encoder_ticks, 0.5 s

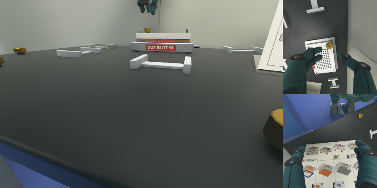R joints 160 80 -73 119 138 -107 -7, 330 -171 257, 0 0 -100, 0 100 0, 126, tips 0 -75 146, 12 74 147, -12 74 147. L joints 134 83 -84 77 -75 102 36, 578 377 133, 0 1 -100, 98 19 0, 39, tips 0 28 145, 12 -27 147, -12 -27 147. Torso joints 288. Base. Head 40 25. Camera 156 59 51, 69 58 -42, 64 -77 0
3867,2959,1221,3402,3615,827,1966,126,0,-75,146,12,74,147,-12,74,147,3572,2996,1092,2928,1189,3207,2452,39,0,28,145,12,-27,147,-12,-27,147,288,0,0,2048,2503,2333

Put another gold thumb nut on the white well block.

3866,2959,1221,3401,3614,827,1966,126,0,-75,146,12,74,147,-12,74,147,3571,2995,1092,2927,1189,3206,2452,38,0,28,145,12,-28,147,-12,-27,147,288,-12,-32,2048,2503,2333
